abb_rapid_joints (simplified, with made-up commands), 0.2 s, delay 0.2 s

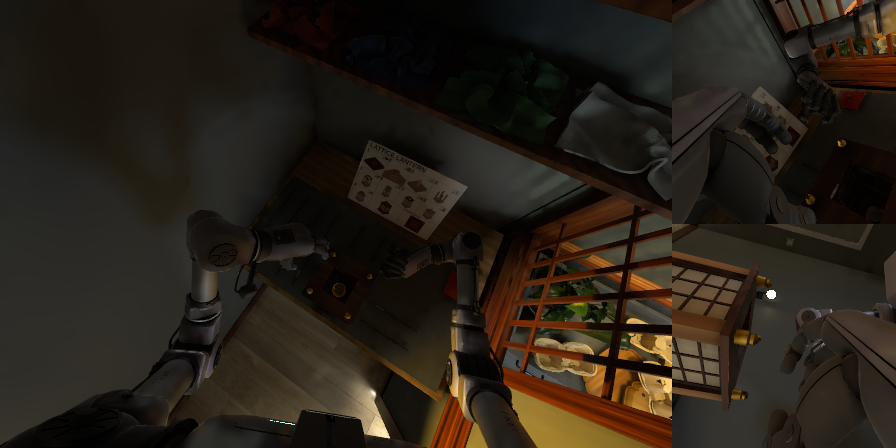R joints 10 13 83 96 -109 -156, 403 -117 301, 30 89 -35, -89 40 23, 20, tips 16 22 108, 23 71 110, 5 43 74, -11 40 66, -27 37 59. L joints 4 14 131 -124 100 153, 330 89 468, -5 -18 -98, -51 85 -13, 63, tips 15 -7 124, 24 -86 126, 5 -86 126, -11 -40 66, -27 -38 59. Torso joints 786. Base. Camera 215 7 1023, 36 5 -93, 13 -99 0
T_ROB_R: MoveAbsJ [10.2,13.4,82.5,95.7,-109.1,-156.2], v10, fine, tool0;
T_ROB_R: g_MoveTo 20.0;
T_ROB_R: Set_thumb [15.6,22.1,108.3];
T_ROB_R: Set_index [23.1,70.7,109.6];
T_ROB_R: Set_middle [5.0,43.3,74.3];
T_ROB_R: Set_ring [-11.3,39.8,66.1];
T_ROB_R: Set_little [-27.0,37.3,59.3];
T_ROB_L: MoveAbsJ [3.6,14.5,130.8,-124.3,100.2,153.3], v10, fine, tool0;
T_ROB_L: g_MoveTo 63.1;
T_ROB_L: Set_thumb [14.9,-7.4,124.5];
T_ROB_L: Set_index [24.0,-85.5,125.6];
T_ROB_L: Set_middle [5.0,-85.6,125.6];
T_ROB_L: Set_ring [-11.3,-40.1,66.0];
T_ROB_L: Set_little [-27.1,-37.7,59.5];
Set_torso [786.3];
Set_base [0.0,0.0,0.0];

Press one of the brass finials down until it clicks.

T_ROB_R: MoveAbsJ [10.2,13.1,82.4,95.6,-109.1,-156.3], v200, fine, tool0;
T_ROB_R: Set_thumb [15.5,21.9,108.3];
T_ROB_R: Set_index [23.1,70.3,109.6];
T_ROB_R: Set_middle [5.0,43.3,74.4];
T_ROB_R: Set_ring [-11.4,40.1,65.6];
T_ROB_R: Set_little [-27.3,37.5,58.8];
T_ROB_L: MoveAbsJ [3.7,14.9,130.8,-124.0,100.0,153.4], v200, fine, tool0;
T_ROB_L: g_MoveTo 63.5;
T_ROB_L: Set_thumb [15.0,-6.7,124.4];
T_ROB_L: Set_index [24.3,-85.8,125.6];
T_ROB_L: Set_middle [5.0,-85.9,125.6];
T_ROB_L: Set_ring [-11.5,-40.0,66.1];
T_ROB_L: Set_little [-27.2,-37.9,59.4];
Set_base [-15.7,-26.0,-8.7];
